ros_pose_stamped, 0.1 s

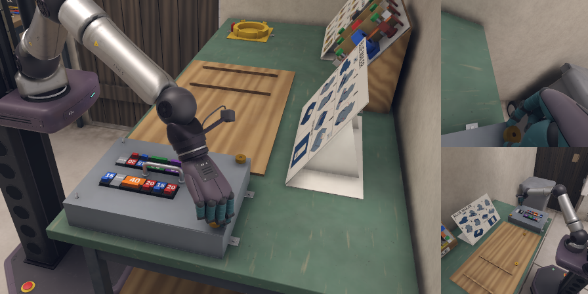R 683 -343 90, 0 1 -100, 76 -65 0, 9, tips 12 30 125, 21 61 126, 7 45 70, -10 41 62, -22 41 56. Base. Camera 844 -919 672, -21 80 -56, 96 26 1
pose: {position: {x: 0.6829, y: -0.3429, z: 0.0902}, orientation: {x: -0.907, y: -0.421, z: -0.001, w: 0.003}}
gripper: {position: 0.0087}
thumb: {thumb_x: 0.0119, thumb_y: 0.0295, thumb_z: 0.1252}
index: {index_x: 0.0209, index_y: 0.0610, index_z: 0.1258}
middle: {middle_x: 0.0069, middle_y: 0.0455, middle_z: 0.0698}
ring: {ring_x: -0.0102, ring_y: 0.0415, ring_z: 0.0615}
little: {little_x: -0.0216, little_y: 0.0407, little_z: 0.0559}
base: {forward: 0.0000, left: 0.0000, turn_left: 0.000}

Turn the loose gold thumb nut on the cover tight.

pose: {position: {x: 0.6822, y: -0.3438, z: 0.0900}, orientation: {x: -0.907, y: -0.420, z: -0.001, w: 0.003}}
gripper: {position: 0.0002}
thumb: {thumb_x: 0.0214, thumb_y: 0.0491, thumb_z: 0.1181}
index: {index_x: 0.0188, index_y: 0.0443, index_z: 0.1191}
middle: {middle_x: 0.0069, middle_y: 0.0454, middle_z: 0.0699}
ring: {ring_x: -0.0102, ring_y: 0.0414, ring_z: 0.0611}
little: {little_x: -0.0216, little_y: 0.0408, little_z: 0.0555}
